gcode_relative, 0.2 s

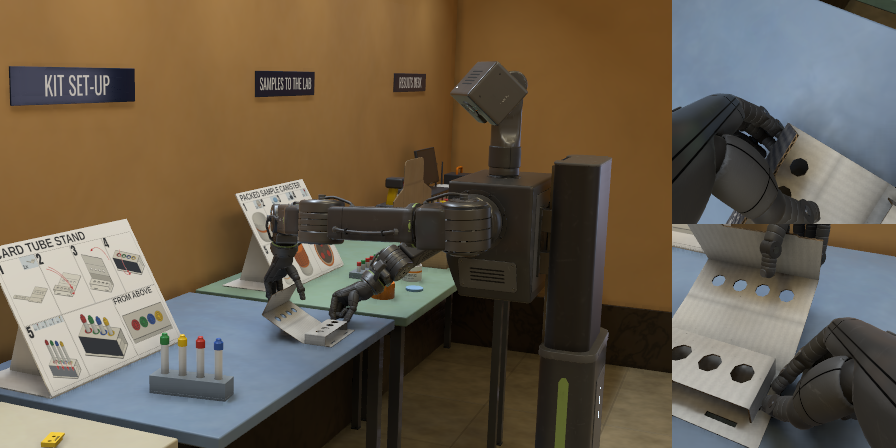R 453 -108 13, -3 59 -80, 100 4 0, 0, tips 14 30 105, 13 48 105, 5 36 63, -9 34 55, -18 33 50. L 559 -74 65, -48 7 -88, -83 30 47, 55, tips 13 -6 104, 18 -74 105, 3 -73 105, -10 -74 102, -23 -75 92. Base. Camera -376 1854 605, 39 -91 -16, -92 -40 2

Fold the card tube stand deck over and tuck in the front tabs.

T1 G91 G1 X0.0 Y0.0 Z0.0 A0.0 B0.0 C0.0 S7.2
T2 G91 G1 X-7.6 Y0.9 Z7.5 A-0.1 B-0.7 C-0.5 S61.8
T2 M100 (thumb) -0.2 4.4 0.0
T2 M100 (index) -0.2 -3.3 0.0
T2 M100 (middle) 0.0 -2.8 0.0
T2 M100 (ring) 0.0 -2.8 0.0
T2 M100 (little) 0.0 -2.3 -1.1
